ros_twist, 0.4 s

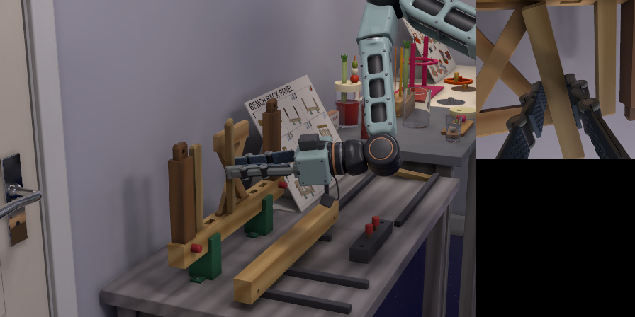R 553 198 973, 95 27 -14, -29 94 -19, 27. Base. Camera -190 1494 1419, 48 -83 -28, -87 -50 -2

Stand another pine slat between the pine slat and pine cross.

twist: {linear: {x: 0.056, y: 0.079, z: 0.018}, angular: {x: 0.33, y: 0.12, z: -0.44}}
gripper: {position: 0.000}
cmd_vel: {linear: {x: 0.000, y: 0.000}, angular: {z: 0.000}}
